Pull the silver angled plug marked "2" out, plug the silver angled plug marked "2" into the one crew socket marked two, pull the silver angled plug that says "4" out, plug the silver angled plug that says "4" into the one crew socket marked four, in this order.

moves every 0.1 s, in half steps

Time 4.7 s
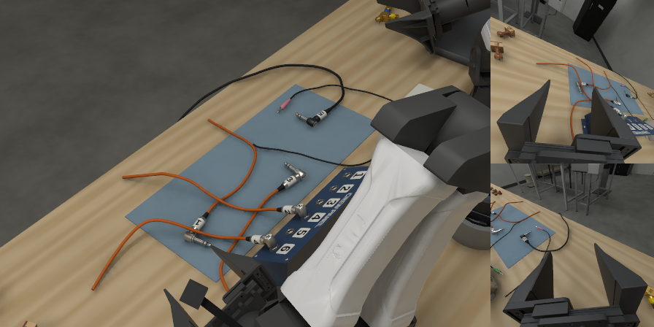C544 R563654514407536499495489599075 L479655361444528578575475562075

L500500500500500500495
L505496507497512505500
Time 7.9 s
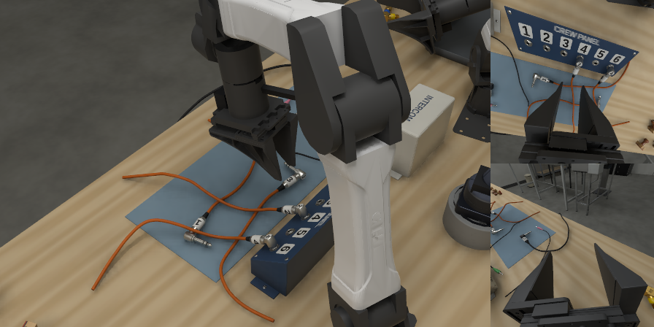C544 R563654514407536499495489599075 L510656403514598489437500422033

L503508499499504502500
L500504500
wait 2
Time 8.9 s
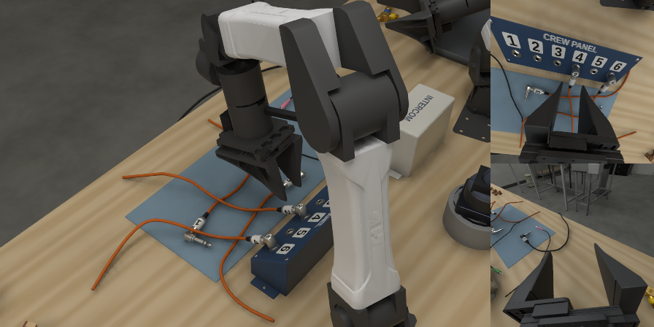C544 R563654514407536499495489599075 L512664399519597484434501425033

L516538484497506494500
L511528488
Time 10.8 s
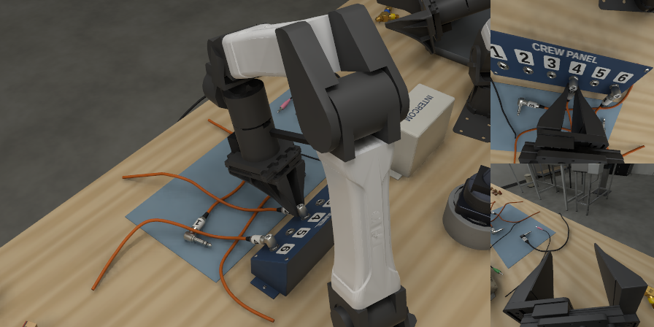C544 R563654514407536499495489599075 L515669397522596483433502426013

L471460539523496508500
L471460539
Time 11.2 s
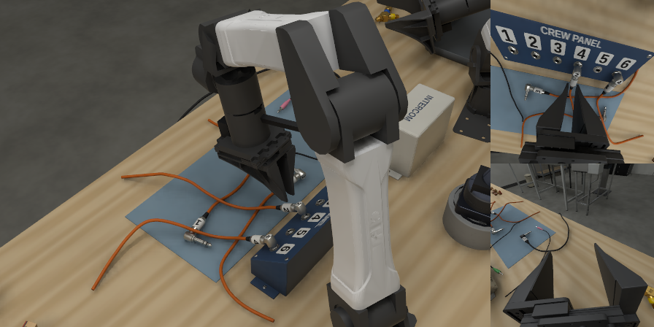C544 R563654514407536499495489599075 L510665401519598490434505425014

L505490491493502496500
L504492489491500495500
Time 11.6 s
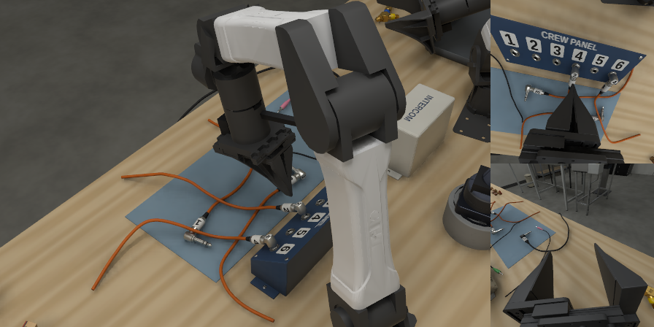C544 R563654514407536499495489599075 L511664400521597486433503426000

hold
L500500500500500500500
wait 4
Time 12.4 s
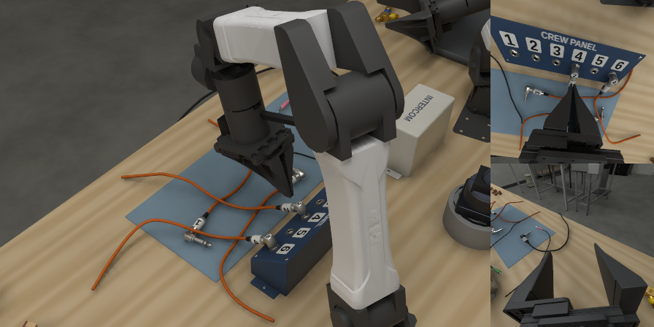C544 R563654514407536499495489599075 L511664400521597486433503425013

hold
hold
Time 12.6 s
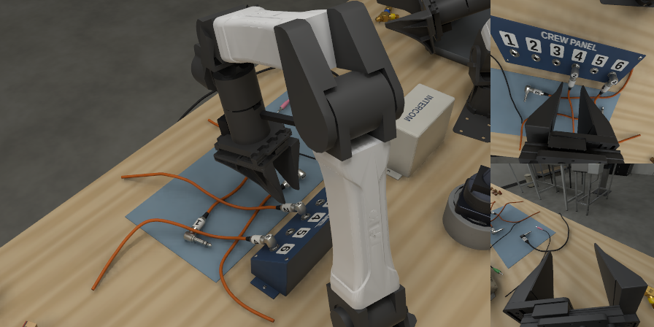C544 R563654514407536499495489599075 L511664400521597485433503426032

L501500498
L509504492497502501500
L515508486496504502500
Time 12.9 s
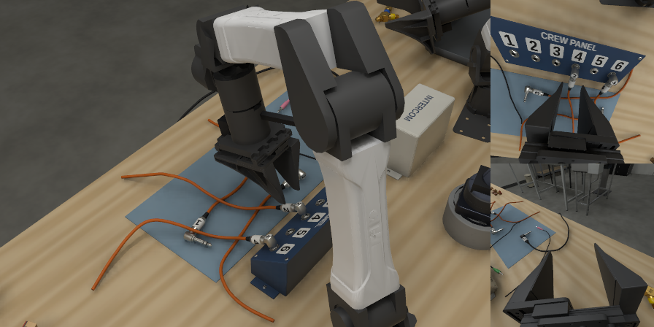C544 R563654514407536499495489599075 L512664399521597485433503426032

L516512484497504501500
L514512487
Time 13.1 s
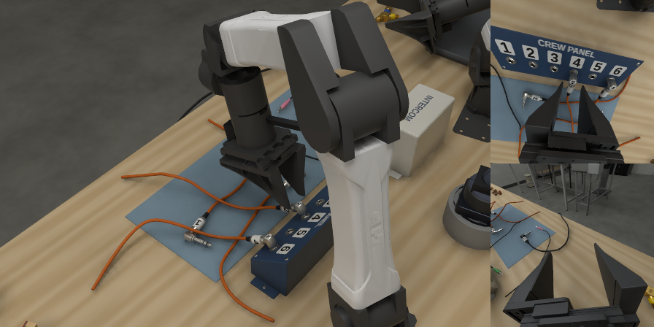C544 R563654514407536499495489599075 L514665398521596483432502427032

L512512491500500500500
L512512495
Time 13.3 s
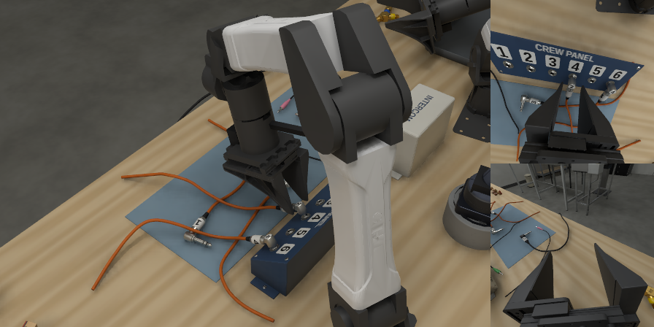C544 R563654514407536499495489599075 L515667397521596482432502427032

hold
L504504500
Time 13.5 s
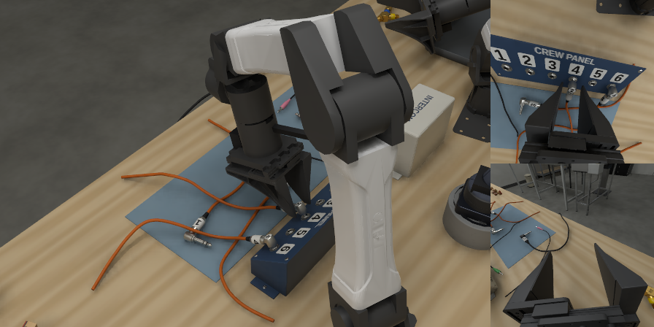C544 R563654514407536499495489599075 L516668396521596482432501427032

L502500501503500499468
hold
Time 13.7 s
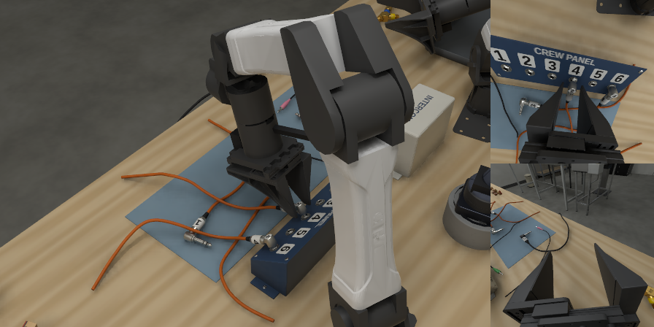C544 R563654514407536499495489599075 L516668396521596482432501427019

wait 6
L491490511509498505500
L483482522514498508500
L478472531519498511500
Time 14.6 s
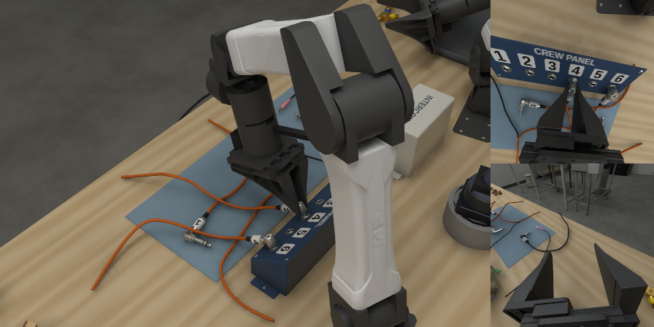C544 R563654514407536499495489599075 L515668396521596482432501427013

L471462539523498513500
L472462537521498512500
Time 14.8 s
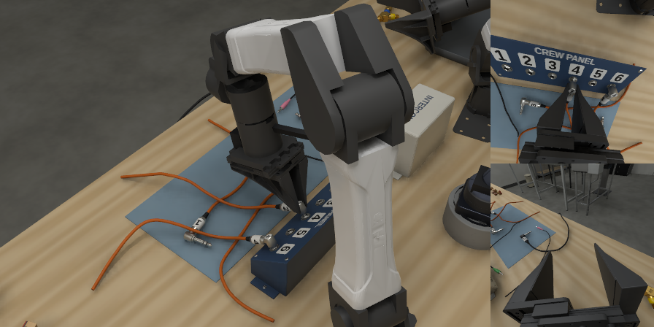C544 R563654514407536499495489599075 L515667396520596483432501427013

L478466531517498507500
L483474522510500503500
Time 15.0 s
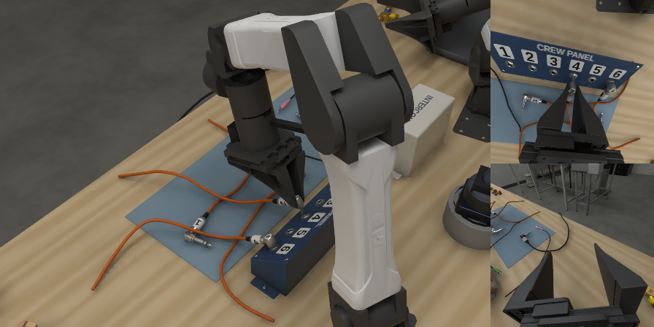C544 R563654514407536499495489599075 L514665397520597484432502427013

L489484515503500502500
L493490508498500499500
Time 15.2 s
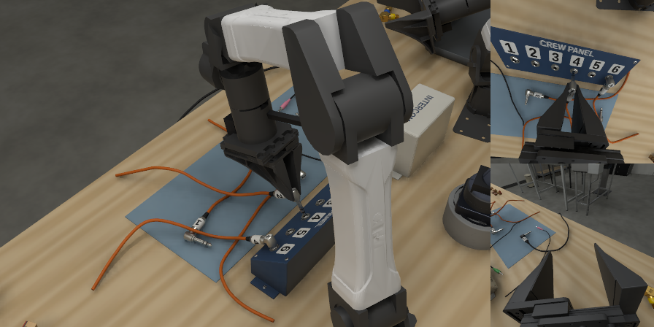C544 R563654514407536499495489599075 L513663399519597485432502427013

L497492505493500496500
L505488515
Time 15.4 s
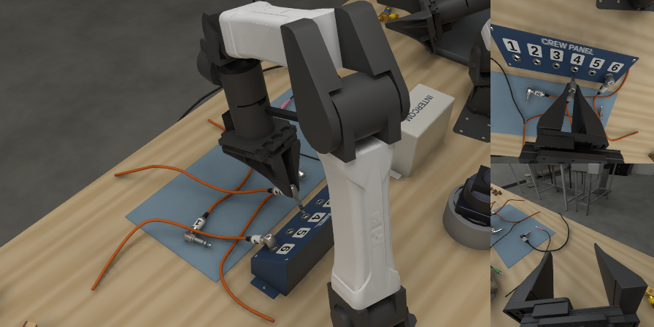C544 R563654514407536499495489599075 L513662399520597484432502427013

L514484531497500498500
L532486548
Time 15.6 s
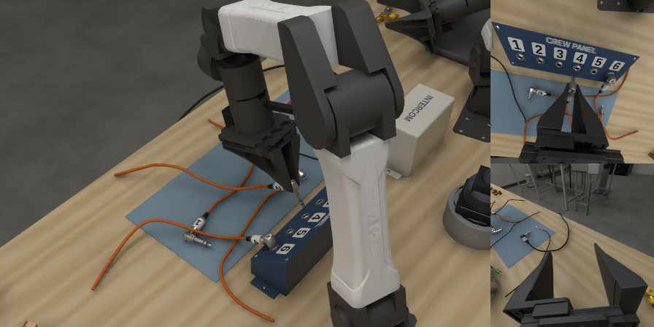C544 R563654514407536499495489599075 L513660402521596482432501427013

L548492557
L551498552
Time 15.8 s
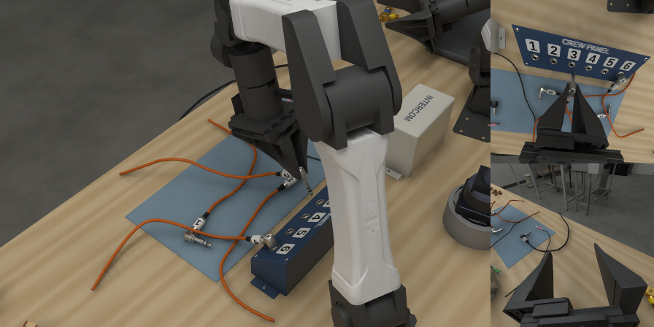C544 R563654514407536499495489599075 L518660408520596482432501427013

L547502543
L532506525
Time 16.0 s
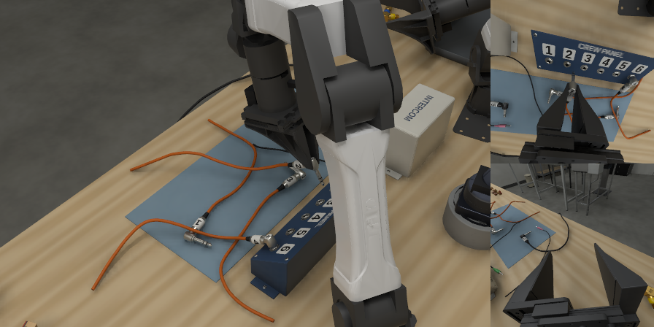C544 R563654514407536499495489599075 L522660412521596482432501427013

L520508509501500498500
L511506502
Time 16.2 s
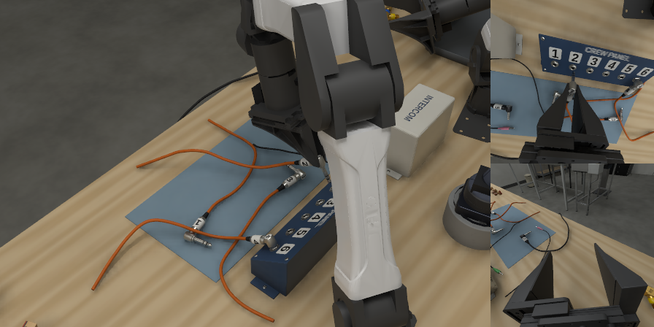C544 R563654514407536499495489599075 L524660413521596482432501427013

hold
hold
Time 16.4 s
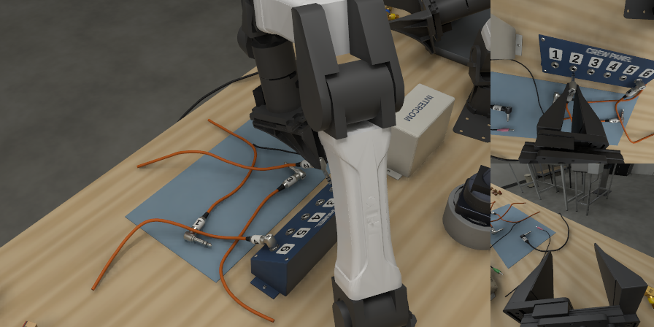C544 R563654514407536499495489599075 L524661413521596482432501427013

hold
L503498502
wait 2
L506500501
L509506501
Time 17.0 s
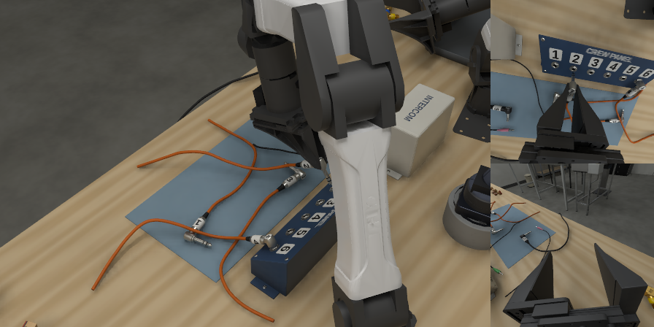C544 R563654514407536499495489599075 L524661413521596482432501427013

L507510495498500499500
L508512491497500498500
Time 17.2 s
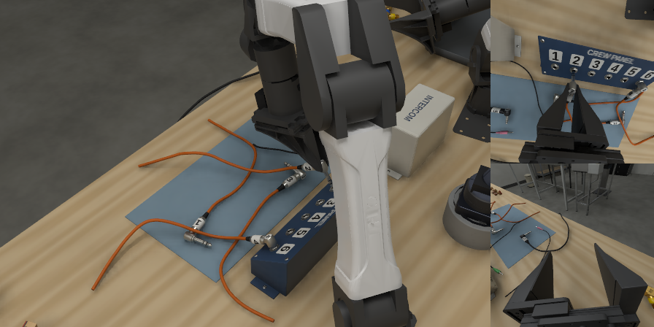C544 R563654514407536499495489599075 L525663413521596481432501427013

L509514489
L511518485496502500500
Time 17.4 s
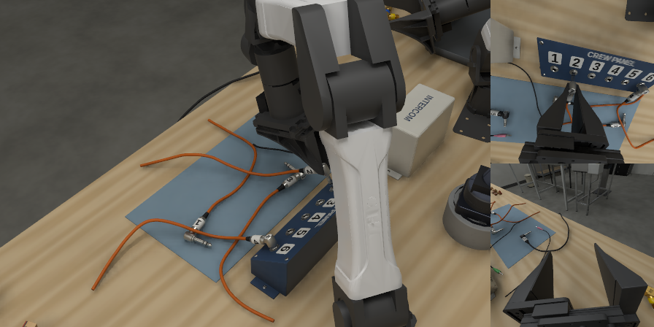C544 R563654514407536499495489599075 L526664412522596481432501427013

L513520482493502500500
L517526475489504498500
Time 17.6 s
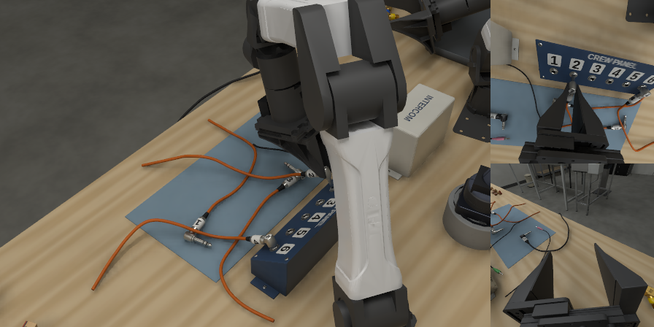C544 R563654514407536499495489599075 L526665412522596480432500427013

L522534466486504496500
L526542459481506496500
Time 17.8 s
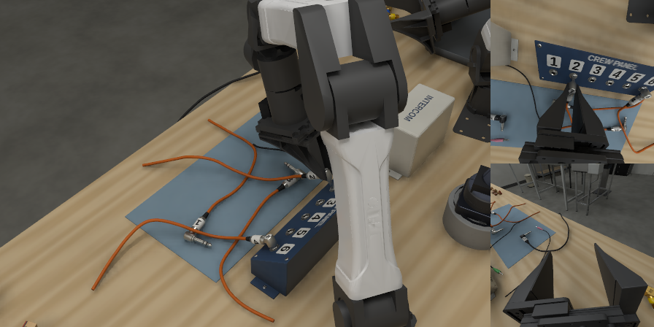C544 R563654514407536499495489599075 L527666411522595480432501427013

L525542457479506497500
L527542453
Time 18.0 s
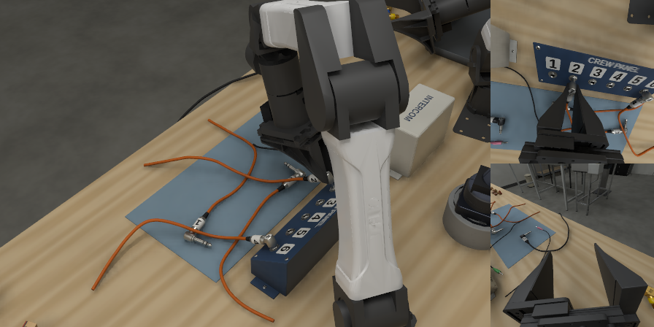C544 R563654514407536499495489599075 L528667410522595480432500427013

L526540455479506497500
L521538455475506495500
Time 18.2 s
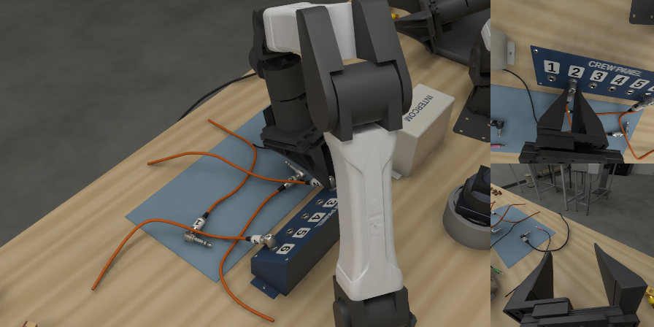C544 R563654514407536499495489599075 L529669410522596481432501427013

L521534455
hold
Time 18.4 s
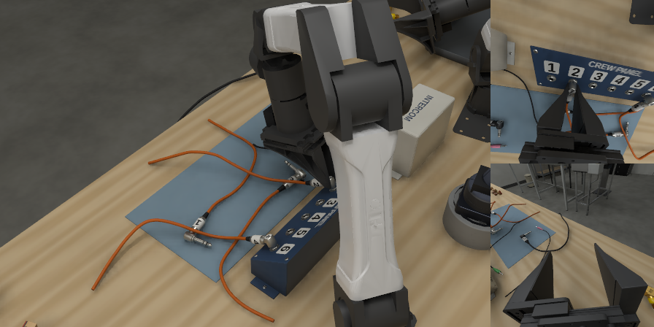C544 R563654514407536499495489599075 L529669410522596481432501427013

L514524467481504496500
L507514483489502498500
L498500499499500502500
L489490515510498503500
L490488517
L493488517510500503500
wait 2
L497494510506500501500
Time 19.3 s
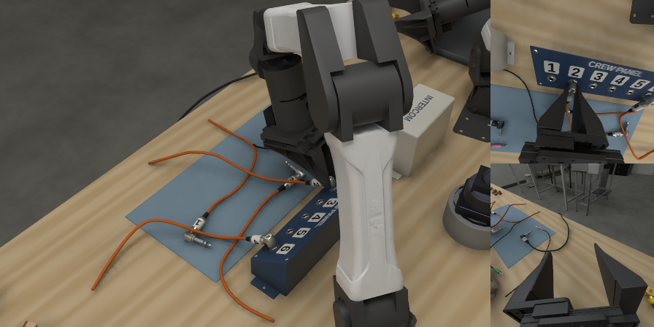C544 R563654514407536499495489599075 L528668410522596482432501427013

L501498503502502501519
L499500502
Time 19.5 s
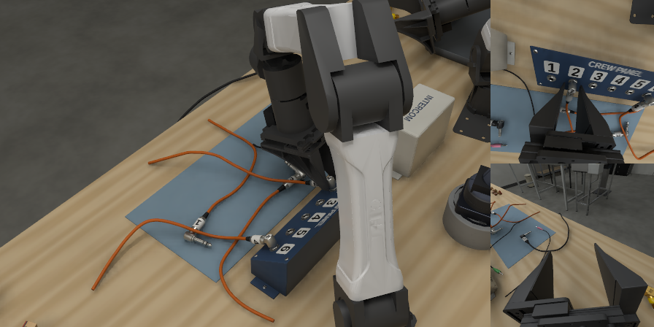C544 R563654514407536499495489599075 L528669410521596481432501427032

L499500502502500501500
hold
L496496502
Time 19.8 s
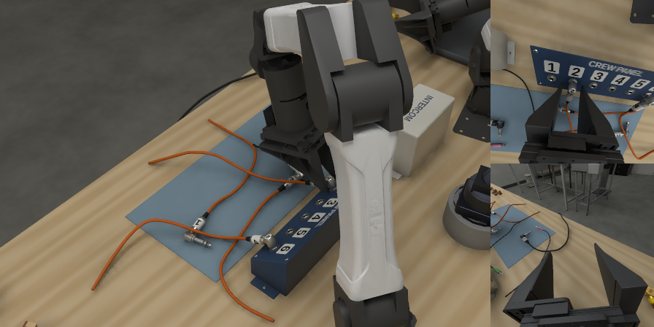C544 R563654514407536499495489599075 L528669410522596482432501427032

L490482506
L483468506499502502500
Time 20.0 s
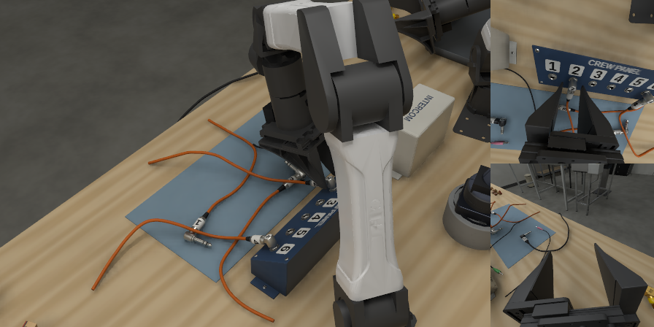C544 R563654514407536499495489599075 L527666411521596482432502427032

L464466486
L448474458498500499500
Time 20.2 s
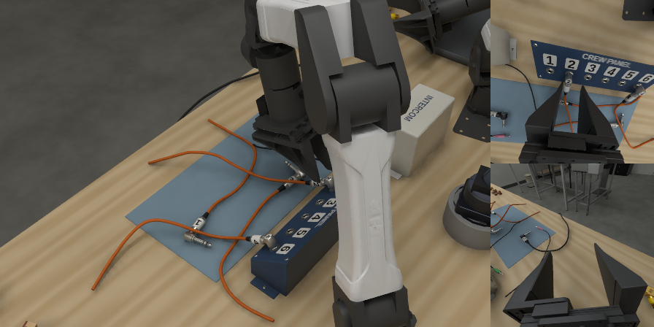C544 R563654514407536499495489599075 L523663409521596482431501427032

L436484435497498498500
L430488425
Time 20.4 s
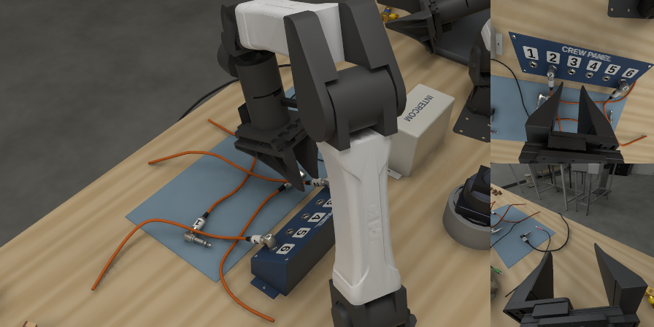C544 R563654514407536499495489599075 L517662402522596481432501427032

L429492420498500499500
L431494419
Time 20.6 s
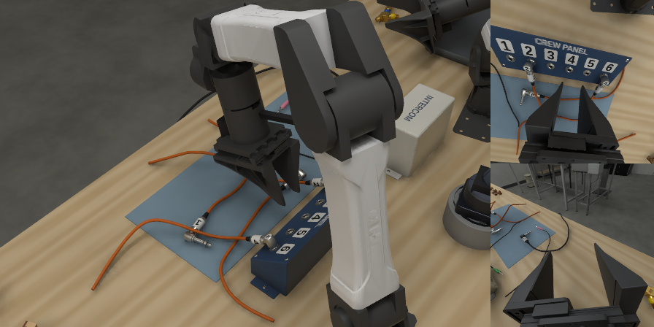C544 R563654514407536499495489599075 L509662395522596481432501427032

L440496424498502496500
L450498434
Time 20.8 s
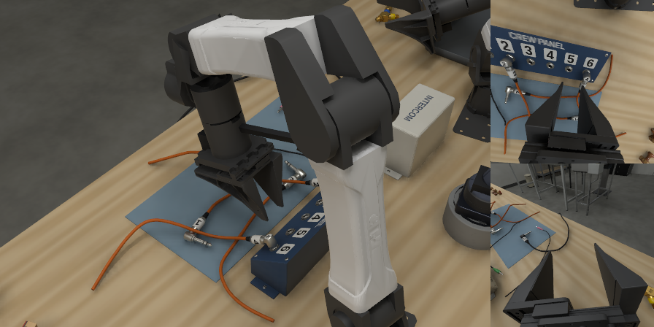C544 R563654514407536499495489599075 L503662388523595480432501427032

L470506455498500499500
L489512475
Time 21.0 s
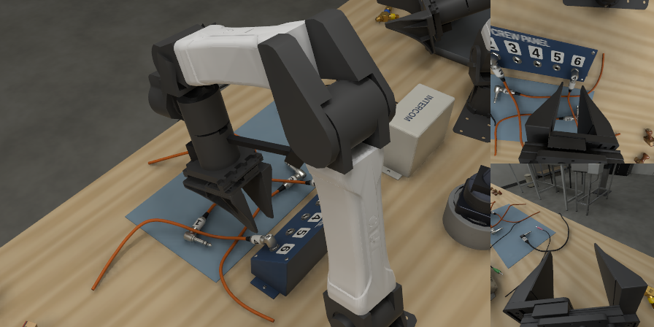C544 R563654514407536499495489599075 L501663384523595480432501427032

hold
L499504497
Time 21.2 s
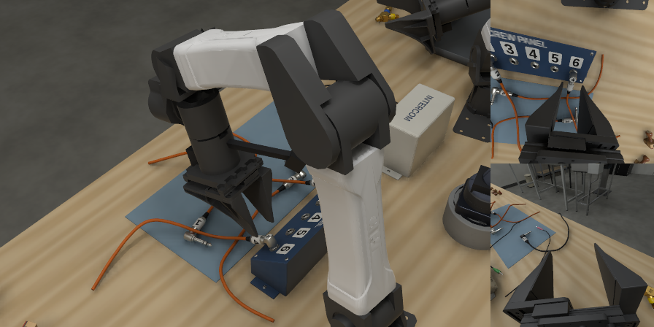C544 R563654514407536499495489599075 L501664384524595480432501427032

hold
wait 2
L506512497503500502500
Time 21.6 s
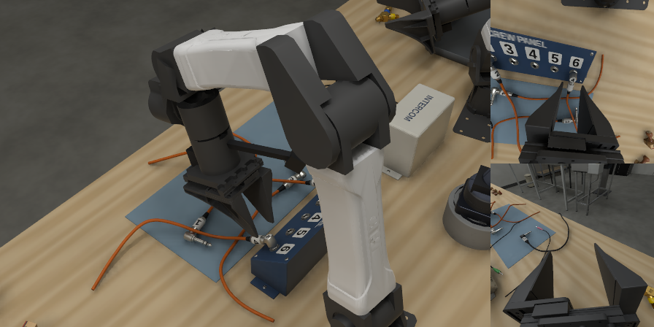C544 R563654514407536499495489599075 L501664384524595479432501427032

L516524493
L515528490
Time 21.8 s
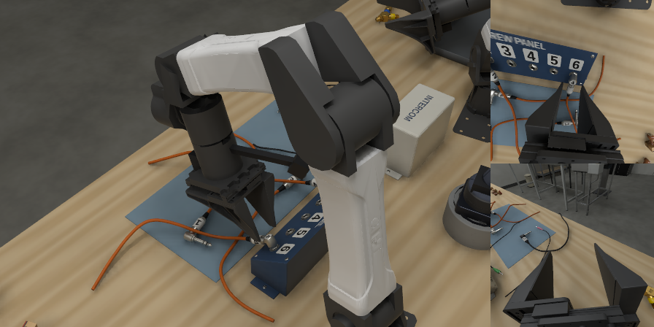C544 R563654514407536499495489599075 L503666383523595480432502427032

L511522493
L506512497
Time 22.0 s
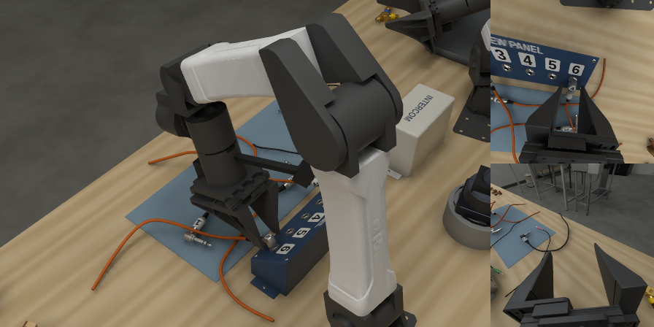C544 R563654514407536499495489599075 L504668382523595480432501427032

hold
hold
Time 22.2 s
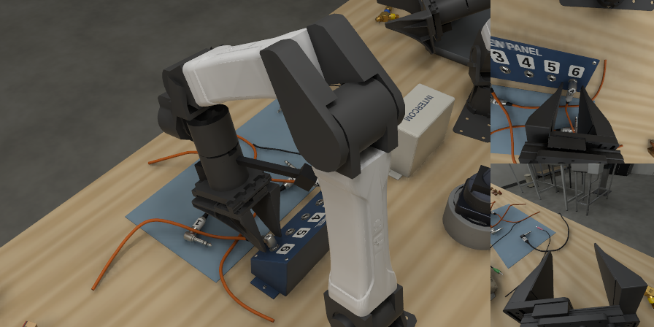C544 R563654514407536499495489599075 L504669382523595480432501427032

L502500501502500501468
hold
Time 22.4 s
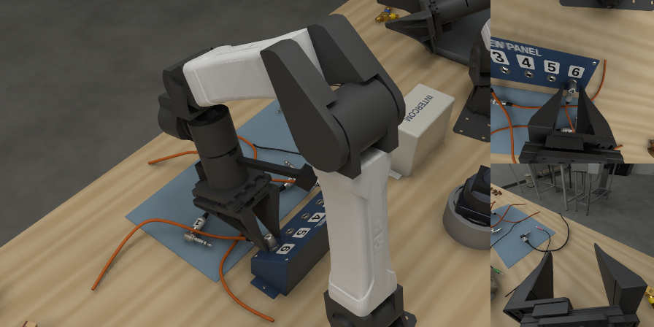C544 R563654514407536499495489599075 L504669381523595480432501427017

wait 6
L491494511506498506500
L481486517513498510500
